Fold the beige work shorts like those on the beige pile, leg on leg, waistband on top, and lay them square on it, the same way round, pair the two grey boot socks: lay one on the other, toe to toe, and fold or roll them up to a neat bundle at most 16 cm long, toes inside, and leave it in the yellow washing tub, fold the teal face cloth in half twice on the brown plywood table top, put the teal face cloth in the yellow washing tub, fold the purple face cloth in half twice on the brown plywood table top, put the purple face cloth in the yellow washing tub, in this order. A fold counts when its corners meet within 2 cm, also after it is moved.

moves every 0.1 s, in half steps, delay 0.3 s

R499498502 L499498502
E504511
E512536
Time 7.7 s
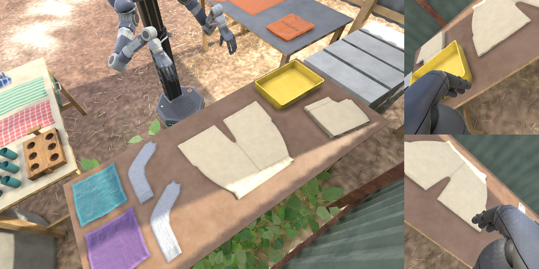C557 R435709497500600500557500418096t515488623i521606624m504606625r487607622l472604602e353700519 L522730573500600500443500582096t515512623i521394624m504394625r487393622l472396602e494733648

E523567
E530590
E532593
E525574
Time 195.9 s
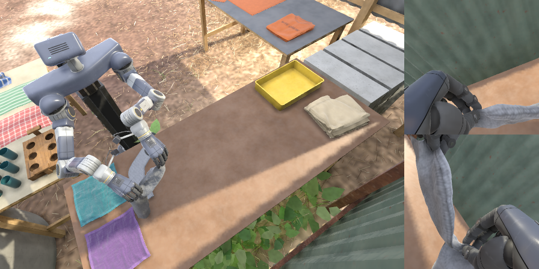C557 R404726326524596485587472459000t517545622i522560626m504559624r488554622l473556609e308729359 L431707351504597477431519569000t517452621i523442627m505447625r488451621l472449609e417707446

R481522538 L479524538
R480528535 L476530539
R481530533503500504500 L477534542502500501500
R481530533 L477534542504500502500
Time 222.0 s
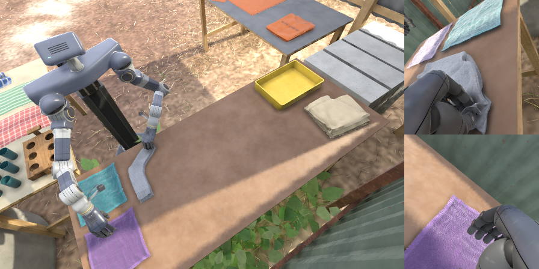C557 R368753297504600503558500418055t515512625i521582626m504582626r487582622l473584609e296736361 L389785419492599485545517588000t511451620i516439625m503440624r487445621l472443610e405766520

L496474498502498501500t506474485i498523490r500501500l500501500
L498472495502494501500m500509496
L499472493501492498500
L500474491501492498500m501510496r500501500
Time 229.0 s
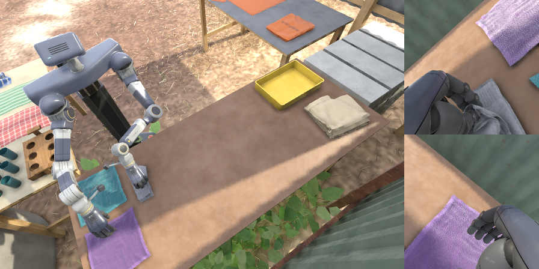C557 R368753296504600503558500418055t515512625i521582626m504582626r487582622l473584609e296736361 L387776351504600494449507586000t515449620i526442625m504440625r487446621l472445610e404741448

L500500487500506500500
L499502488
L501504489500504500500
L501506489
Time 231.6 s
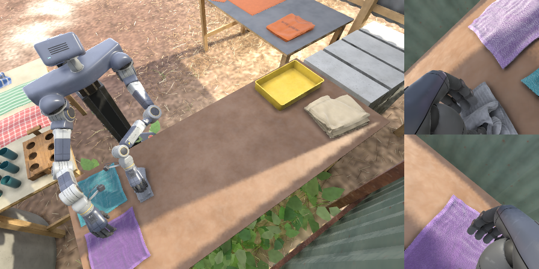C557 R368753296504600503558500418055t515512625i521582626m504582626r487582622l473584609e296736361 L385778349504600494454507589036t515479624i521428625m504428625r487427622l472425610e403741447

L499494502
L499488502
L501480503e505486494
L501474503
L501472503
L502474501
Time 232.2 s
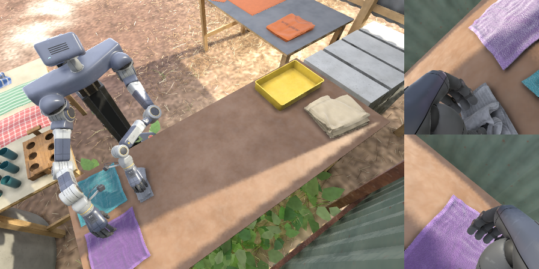C557 R368753296504600503558500418055t515512625i521582626m504582626r487582622l473584609e296736361 L385776348504600494454507589036t515479624i521428625m504428625r487427622l472425610e404740447

L502482501
hold
hold
L502492501501500503500
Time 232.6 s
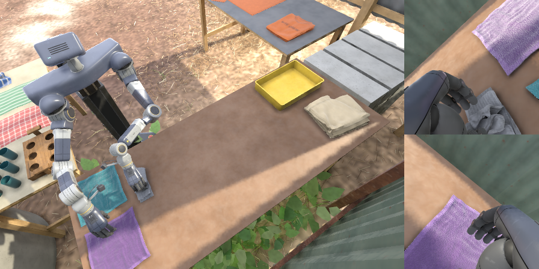C557 R368753296504600503558500418055t515512625i521582626m504582626r487582622l473584609e296736361 L385771348504600493454508589036t515479624i521428625m504428625r487427622l472425610e404738446

L504486496503498504500
L509484487505496503500
L511484479505496503500
L514488476505496503500
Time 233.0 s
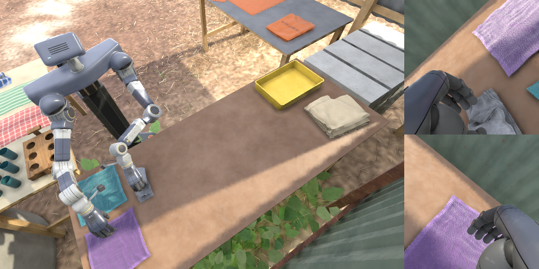C557 R368753296504600503558500418055t515512625i521582626m504582626r487582622l473584609e296736361 L386770348503600494454506589036t515479624i521428625m504428625r487427622l472425610e404737446

L517492475504496504500
L516498477505496503500
L515502479504496502500
L514504480504498502500
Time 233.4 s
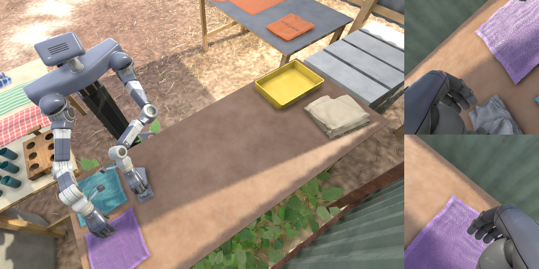C557 R368753296504600503558500418055t515512625i521582626m504582626r487582622l473584609e296736361 L388768343500600499451501587036t515479624i521428625m504428625r487427622l472425610e401732441

L513504484503498504500
L508504488
L507502495500498500500
hold
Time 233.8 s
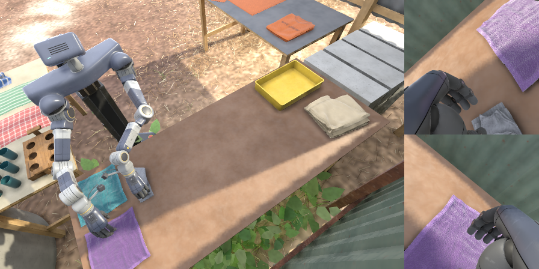C557 R368753296504600503558500418055t515512625i521582626m504582626r487582622l473584609e296736361 L392769338498600503449497586036t515479624i521428625m504428625r487427622l472425610e397727437

hold
hold
hold
L500500500498500499500t500496500i500502500r500502500l500502500
L501500494496502498500t501490498i500505499m500502499r500505500l500505500
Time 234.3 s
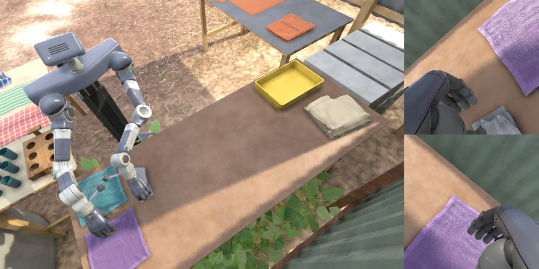C557 R368753296504600503558500418055t515512625i521582626m504582626r487582622l473584609e296736361 L393769336497600503448496586036t515479624i521428625m504428625r487427622l472425610e394725435

L502502487495502497500t500495500i500505500m500505500l500504500
L503504486493502496500t500497500i500504500r500505500l500505500
L503506486492502494500t499499501i500504501m500504501r500505500l500505500
L502510487492502494500t499497500i500505500m500504500r500505500l500506499
L500512491493502496500t500496500i500505500m500505500r500504500
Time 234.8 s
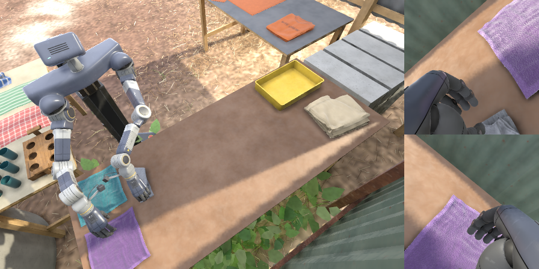C557 R368753296504600503558500418055t515512625i521582626m504582626r487582622l473584609e296736361 L393770334499600501449498586026t516472624i521432625m504430625r487431622l472429610e393725435

L499514497495502497500t500498500i500503500m500501500
L498518499495502497500t501490497i500506498m500502499
L497520501t500498500i500501500m500503500
L496524503496500498500t500495499i500503499m500502500
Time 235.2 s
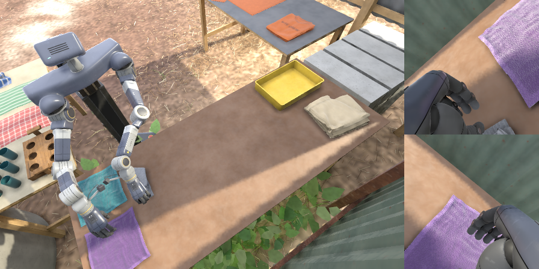C557 R368753296504600503558500418055t515512625i521582626m504582626r487582622l473584609e296736361 L394773330503600496451505587017t515469624i521438626m504437625r487438622l472436609e391726434

L496526503t501490497i500506498m500503499
L498520504t500503501i500498500m500501500
L500512504498502499500
L499506506m500499501
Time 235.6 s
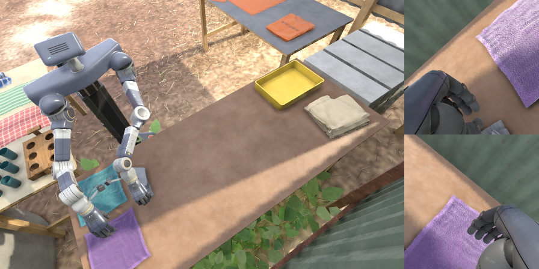C557 R368753296504600503558500418055t515512625i521582626m504582626r487582622l473584609e296736361 L393778329504600493451508587008t515463623i521442625m504439625r487438622l472436609e391729435

L497500510
L495496515
L490498520
L488498523e517508511
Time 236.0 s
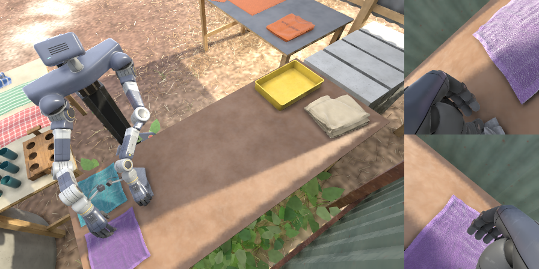C557 R368753296504600503558500418055t515512625i521582626m504582626r487582622l473584609e296736361 L393781330504600492452509587012t515467624i521440625m504439625r487438622l472436609e391730436

L487498527
L487496527
L487496527
L489492526
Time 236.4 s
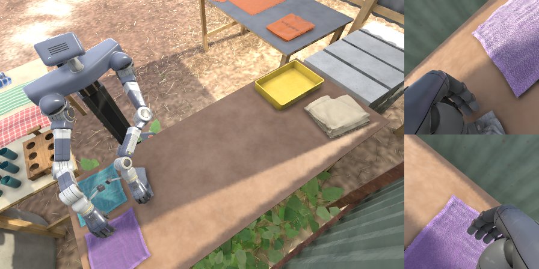C557 R368753296504600503558500418055t515512625i521582626m504582626r487582622l473584609e296736361 L391780333505600492452509587013t515467624i521439625m504439625r487438622l472436609e395733439

L490488524
L490488524
L488488523
L490486524
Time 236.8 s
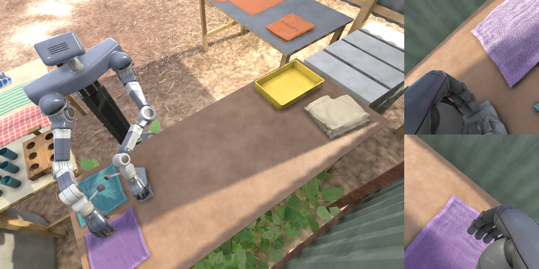C557 R368753296504600503558500418055t515512625i521582626m504582626r487582622l473584609e296736361 L388779339504600492452509587013t515467624i521439625m504439625r487438622l472436609e399736442

L488486523
L488488523
L492490521
L495492515
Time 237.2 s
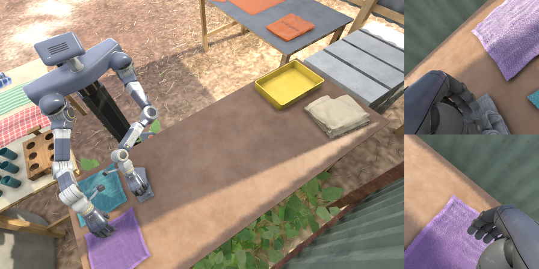C557 R368753296504600503558500418055t515512625i521582626m504582626r487582622l473584609e296736361 L386777343504600492452509587013t515467624i521439625m504439625r487438622l472436609e401738444

L496494509
L497490505
L499486502t500502500i500498501m500498500r500499500l501499500
L502476501
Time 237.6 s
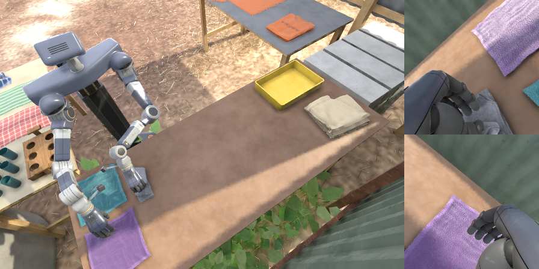C557 R368753296504600503558500418055t515512625i521582626m504582626r487582622l473584609e296736361 L384775347504600492452509587013t515467624i521439625m504439625r487438622l472436609e402739445

L503470499t500503500i500497500m500497500r500497500l500497500e505480489
L504476497502500501500
L507486495504498502500t500503500i500497500m500497500r500496500l500496500
L509494491505498503500t500503500i500497500m500497500r500497500
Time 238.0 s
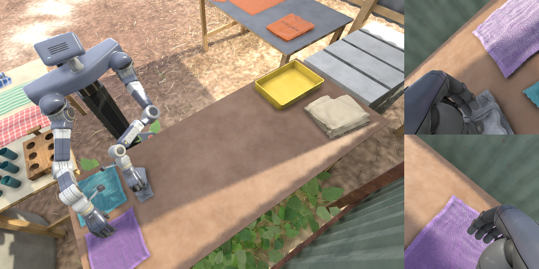C557 R368753296504600503558500418055t515512625i521582626m504582626r487582622l473584609e296736361 L384772347504600492452509587016t515469624i521437626m504438625r487438622l473436609e402738445

L512498486505498503500t500504500i500497500m500497500r500497500l500497500
L515498483506498505500t500504500i500496500m500496500r500496500l500496500
L519500480506498505500
L521500477507498504500t500504500i500495500m500496500r500496500l500496500
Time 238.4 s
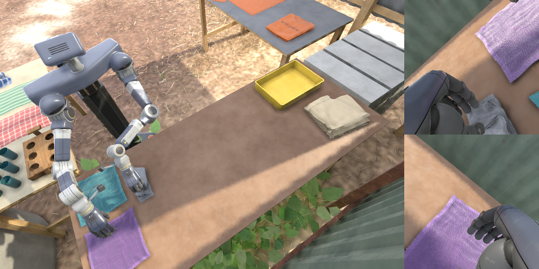C557 R368753296504600503558500418055t515512625i521582626m504582626r487582622l473584609e296736361 L385769345503600495451506587023t515472624i521434625m504434625r487433622l473431609e402734443

L521500475507496504500i500497500m500497500r500497500
L517500479t500504500i500497500m500497500r500497500l500497500
L512500490502500501500t500502500
L505500498
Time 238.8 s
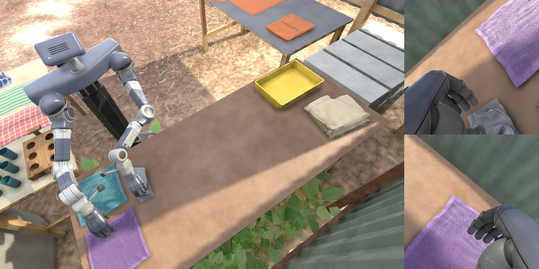C557 R368753296504600503558500418055t515512625i521582626m504582626r487582622l473584609e296736361 L390770339500600501449499586033t515477624i521429625m504429625r487428622l472427609e396727437

L502496501
hold
hold
hold
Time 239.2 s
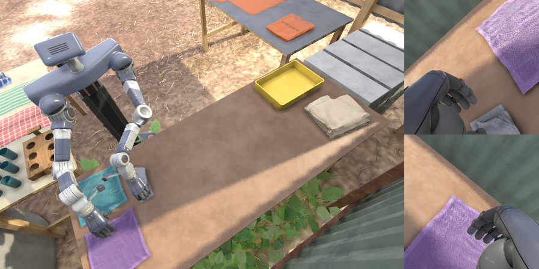C557 R368753296504600503558500418055t515512625i521582626m504582626r487582622l473584609e296736361 L392770337499600503449497586037t515479624i521427625m504427625r487426622l472424609e395726436

R499488502e503488499 L500490504e498486499
R499470502e503472499 L500472504e498470499
R500456504e503460499 L500456504e498458499
R500452504e503456499 L500452504e496454498
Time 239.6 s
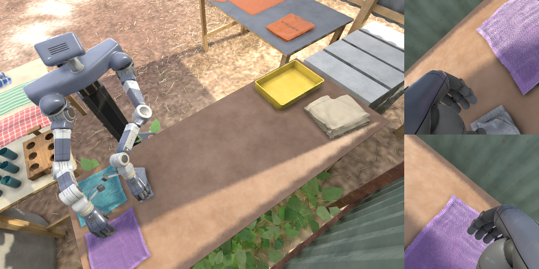C557 R368753296504600503558500418055t515512625i521582626m504582626r487582622l473584609e296736361 L392770336499600503449497586037t515479624i521427625m504427625r487426622l472424609e395725435

R500454504e503456499 L500454504e496456498
R501464503e502462501 L500466504e496460498
R501482503e502478501 L498484504e496476498
L501496503e495492497
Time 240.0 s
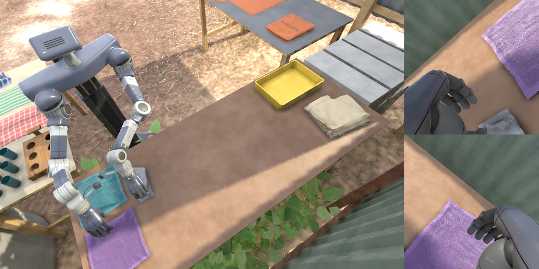C557 R368743297504600503558500418055t515512625i521582626m504582626r487582622l473584609e296726361 L392759336499600503449497586037t515479624i521427625m504427625r487426622l472424609e395715435

hold
hold
hold
R497496505 L503496508i500501500m500501500r500501500l500501500
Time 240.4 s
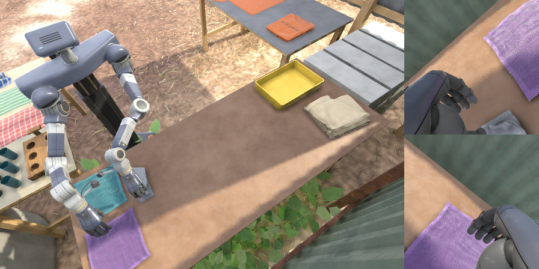C557 R368741296504600503558500418055t515512625i521582626m504582626r487582622l473584609e296724361 L392757336499600503449497586037t515479624i521427625m504427625r487426622l472424609e395713436

R496496507498502499500 L506496514499502502500
R496498512498504499500 L513496524499504502500
R496498516498504499500t500502500i500499500m500499500r500499500l500499500 L520494532498508499500i500499500m500499500r500499500l500499500
R494498521498504499500t500501500 L526494542498510499500i500499500r500499500
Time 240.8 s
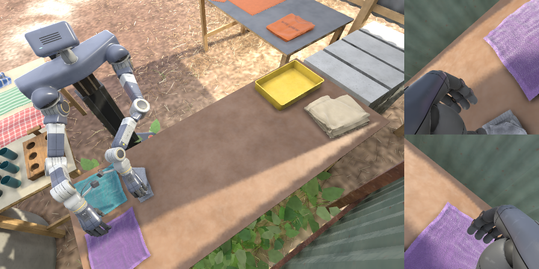C557 R367741297504600503558500418055t515512625i521582626m504582626r487582622l473584609e296724361 L392757337499600503449497586037t515479624i521427625m504427625r487427622l472425609e395713436

R492500530496506500500 L531492549498512499500t500501500
R491502536496508500500 L535490555499516502500
R492500538496508500500m500499500r500499500l500499500 L538490559499516502500i500499500m500499500r500499500l500499500
R493502541496508500500t500501500i500499500 L540492558498516499500e546522552
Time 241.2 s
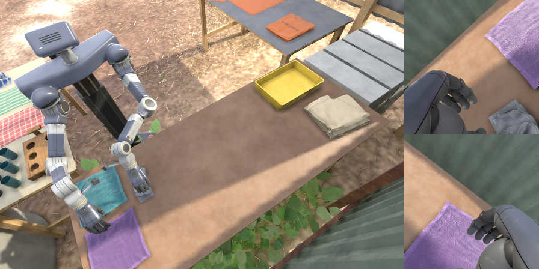C557 R366741300505600501555498416053t515513625i521581626m504581626r487581622l473583609e294726362 L397756344499600502455498589037t515479624i521427625m504427625r487426622l472424609e403718442

R495504547498508499500r500499500 L538492557498516499500t500501500i500499500m500499500r500499500e541518552
R494504548498508499500t500505499i500497499m500498499 L536492554497518501500e535518551
R493504550496508500500t500501500i500499500m500499500r500499500l500499500 L534494553499520502500i500499500m500499500r500499500l500499500
R495508555494510499500 L535494551497520501500
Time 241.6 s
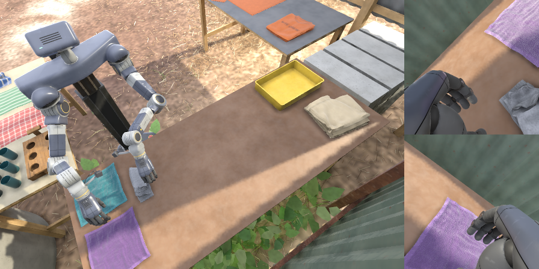C557 R365742308505600497550495413052t515513625i521580626m504580626r487581622l473582609e291732365 L405755356499600500466500594039t515480624i521426625m504426625r487425622l472424609e414724453

R496508561494512499500t500499500i500500501r500499500 L535494551497520501500t500501500i500499500m500499500r500499500l500498500
R497510568494514499500i500499500m500499500 L535494551498520499500
R501514574494514499500t500501500r500499500l500499500e501528525 L536494549498520499500t500502500i500499500m500499500r500499500
R502518581493514501500 L534494548497522501500
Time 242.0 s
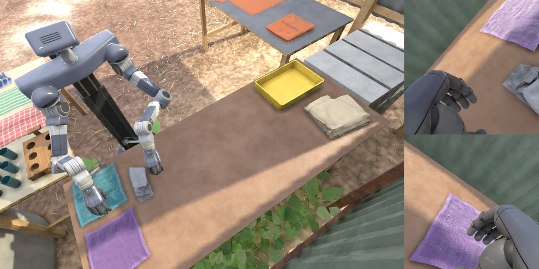C557 R363744321506600493542491410049t515515624i521579626m504579626r488580622l473581609e289740372 L414753368499600498482502598041t515481624i521425626m504425626r487424622l472422609e422730468

R503520584491514500500i500499500r500499500 L532494547497522501500i500499500m500499500r500499500l500499500
R506522586492514498500t500501500m500499500 L532494547498520499500
R508524587494514499500r500499500l500499500 L533494546498520499500t501501500i500499500m500499500r500499500e513500536
R509524585494516499500 L531496545497522501500r500499500e513498536
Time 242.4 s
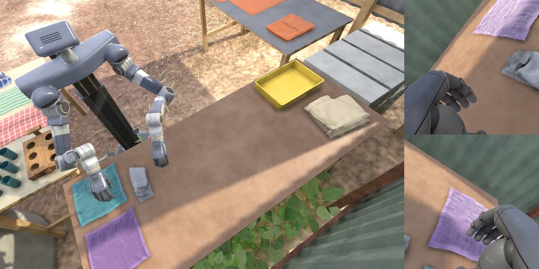C557 R364748337505599486532485406048t515516624i521578626m504578626r488579622l473580609e290747379 L422752378498600496498504600044t514483624i521424626m504424626r487423622l472421609e425733478

R510526583494516499500i500499500r500498500l500499500 L530496544497522501500t500501500i500499500m500499500r500498500l500499500
R511528577494514499500t500501500m500499500e522516522 L530496542497520501500t500501500i500499500r500499500
R509530572493512501500e521512520 L530496542498520499500t500502500i500499500m500499500r500499500l500498500
R510532565496512500500e521512521 L530496539498522499500t500501500i500499500
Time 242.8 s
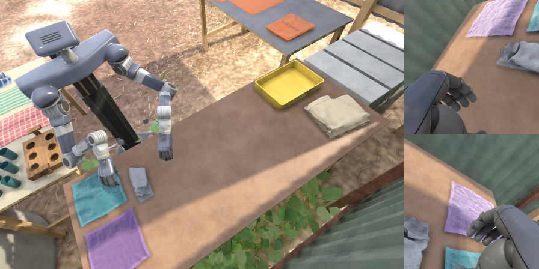C557 R366752353505598480521480404046t515516624i521577626m504577626r488578622l473580609e292752385 L428751387498600495512506599045t515483624i521423626m504423626r487423622l472421609e427733484

R513534560496510500500e521514526 L528496538499522502500t500501500i500499500m500499500r500499500
R513536551496508500500e518520540 L525496535497518501500
R511534546498506499500e514526552 L522496531498516499500t500501500i500499500m500499500
R508530538498506499500e509522549 L516498526500514500500
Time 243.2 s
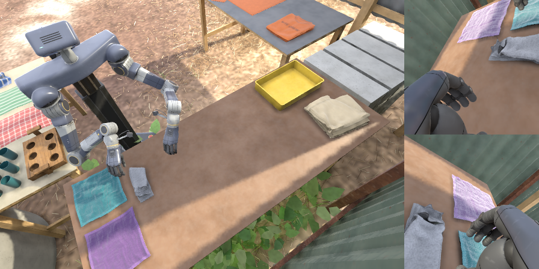C557 R368759368503597475512475404045t515517624i521576626m504577626r488577622l473579609e297755390 L435751395497600493528507596047t515485624i521422626m504422626r487421622l472419609e428734490

R508524529e507514539 L513498520500512500500
R504516518498502499500e504508527 L509498513498508499500
R502510510e503506517 L504498506500504500500
Re503502508 L501498503500502500500
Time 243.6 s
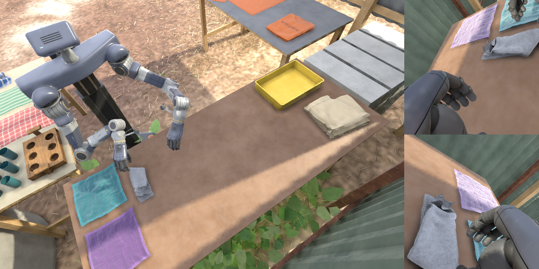C557 R371767378502596473507473404045t515517624i521576626m504577626r488577622l473579609e300761402 L440750402496600492540509591049t515485624i521421625m504421626r487421622l472419609e429733493

hold
R497498501500500500500
hold
hold
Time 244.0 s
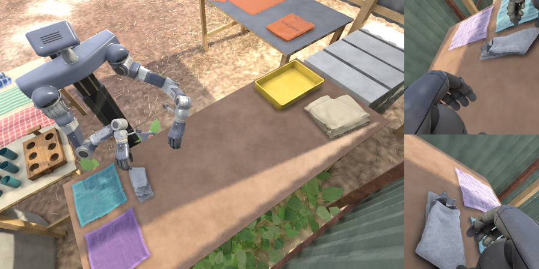C557 R371768379502596472507472404045t515517624i521576626m504577626r488577622l473579609e300762404 L441750403496600492542509590049t515485624i521421625m504421626r487421622l472419609e430732494

hold
L496500500
L494500499
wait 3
R497506501
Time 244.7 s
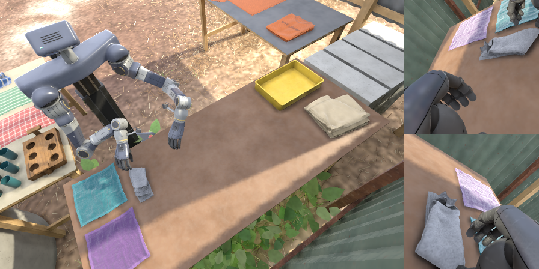C557 R372768379502596472507472404045t515517624i521576626m504577626r488577622l473579609e300762404 L440750403496600492542509590049t515485624i521421625m504421626r487421622l472419609e429733494

R498514499
R498520499
R497526501
R497530501
R498528499500500500500
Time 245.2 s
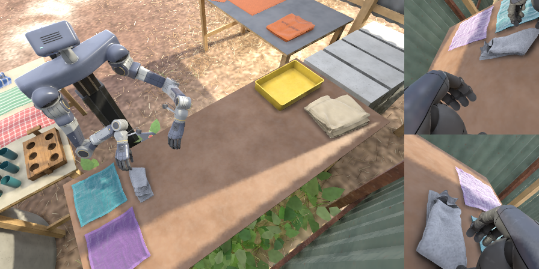C557 R372770379502596472507472404045t515517624i521576626m504577626r488577622l473579609e299762405 L440750403496600492542509590049t515485624i521421625m504421626r487421622l472419609e429733494

R498528499
R497528501
R497522501
R498516499
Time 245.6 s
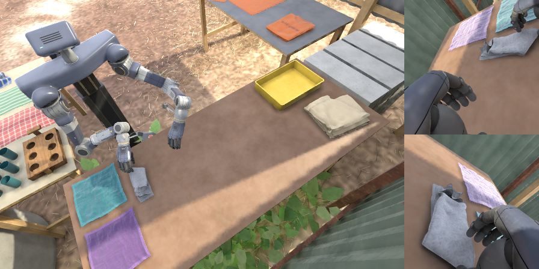C557 R371776379502596472507472404045t515517624i521576626m504577626r488577622l473579609e296764409 L440750403496600492542509590049t515485624i521421625m504421626r487421622l472419609e429733494

R498508499
hold
hold
hold
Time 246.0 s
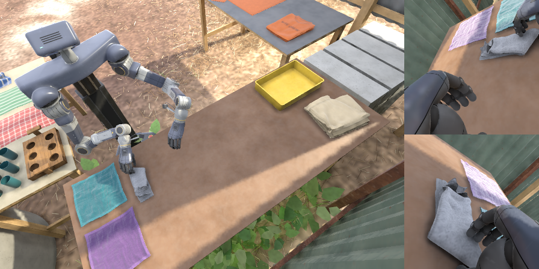C557 R371781379502596472507472404045t515517624i521576626m504577626r488577622l473579609e294764412 L440750403496600492542509590049t515485624i521421625m504421626r487421622l472419609e429733494

hold
R496498500
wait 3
R498500499
R498502499
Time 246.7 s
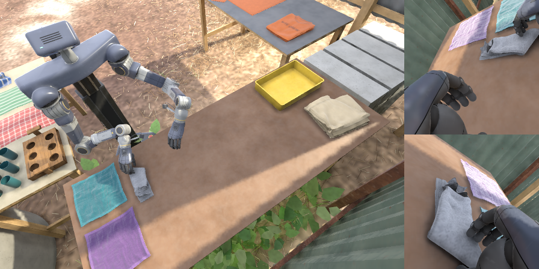C557 R371781378502596472507472404045t515517624i521576626m504577626r488577622l473579609e294765413 L440750403496600492542509590049t515485624i521421625m504421626r487421622l472419609e429733494

R497504501
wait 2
R498502499
hold
R497502501
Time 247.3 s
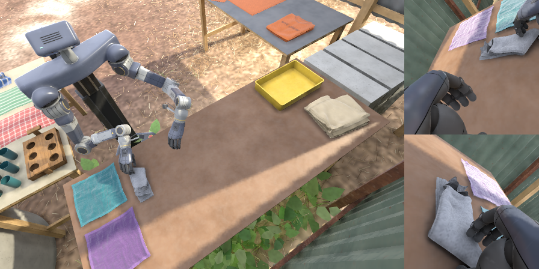C557 R371782378502596472507472404045t515517624i521576626m504577626r488577622l473579609e293765413 L440750403496600492542509590049t515485624i521421625m504421626r487421622l472419609e429733494

R499502502
hold
R498500499
R497502501
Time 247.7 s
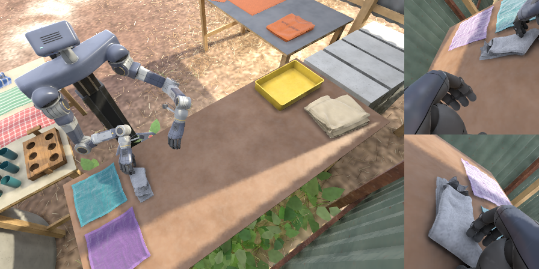C557 R371782378502596472507472404045t515517624i521576626m504577626r488577622l473579609e293765414 L440750403496600492542509590049t515485624i521421625m504421626r487421622l472419609e429733494

R497502501
R497502501
hold
hold
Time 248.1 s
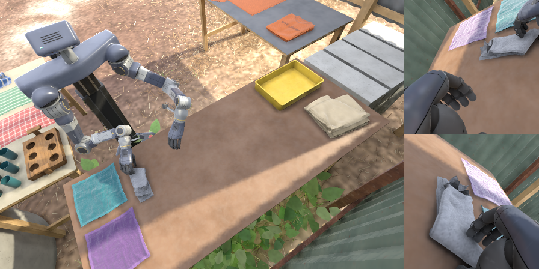C557 R371783378502596472507472404045t515517624i521576626m504577626r488577622l473579609e293765414 L440750403496600492542509590049t515485624i521421625m504421626r487421622l472419609e429733494

hold
Rt500502500i500498500m500499500r500494500l500493500
R499502502t501510499i500494499m500497499
Rt500503500i500498500m500498500l500496500
R497502501t501510498i500494499m500496499r500497500l500497500
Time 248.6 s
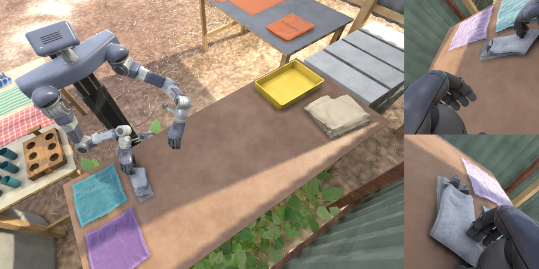C557 R371783378502596472507472404044t515517624i521576626m504576626r488575622l473577609e293765414 L440750403496600492542509590049t515485624i521421625m504421626r487421622l472419609e429733494

Rt500499500i499500500m500500501l500498500
R497502501t500507499i500496500m500498500r500498500l500498500
Rt499499501i500498500m500497500r500500499l500500499
Rt500504499i500497499m500497499r500498500l500498500
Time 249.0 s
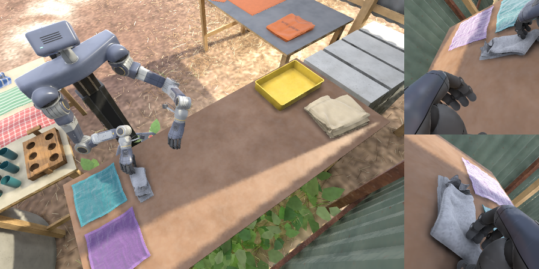C557 R371784378502596472507472404031t516526623i521571625m504573625r488569622l472571609e293765415 L440750403496600492542509590049t515485624i521421625m504421626r487421622l472419609e429733494

R499500502t501514497i500492499m500495499r500497500l500497500
R499502502t501516496i500491498m500495499
R497502501r500497500l500497500
R497502501t500503500i500497500m500496500r500496500l500496500
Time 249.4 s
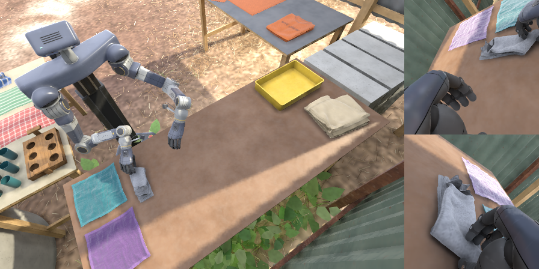C557 R371784379502596472507472404026t516528623i521568625m504571625r488568622l472570609e293765415 L440750403496600492542509590049t515485624i521421625m504421626r487421622l472419609e429733494

R497502501t500497501i500500501m500498500
Rt499495502r500497500l500497500
R497504501t499496502m500498500r500497500l500497500
Rt500496501m500499500r500498500l500498500
